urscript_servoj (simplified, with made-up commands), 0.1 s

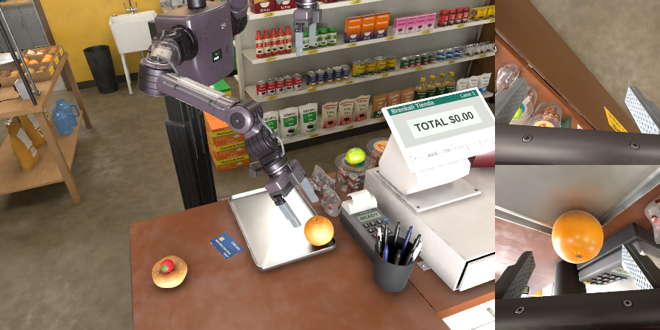R joints 96 62 -112 63 -41 4 102, 674 -521 95, 57 -5 -82, 9 100 0, 97. L joints 154 -14 -145 73 -20 77 -162, 508 -61 371, 0 0 -100, 0 100 0, 110. Torso joints 803. Camera 900 -1173 698, -42 72 -55, 88 46 -8
right: servoj([1.6762, 1.0740, -1.9561, 1.1067, -0.7161, 0.0671, 1.7777])
right: rq_move(29)
left: servoj([2.6899, -0.2467, -2.5221, 1.2689, -0.3519, 1.3518, -2.8279])
left: rq_move(0)
set_torso([0.803])

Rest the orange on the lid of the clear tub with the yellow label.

right: servoj([1.5797, 0.9600, -1.9482, 0.9329, -0.6526, 0.1232, 1.7810])
right: rq_move(36)
left: servoj([2.6886, -0.2472, -2.5230, 1.2674, -0.3515, 1.3523, -2.8282])
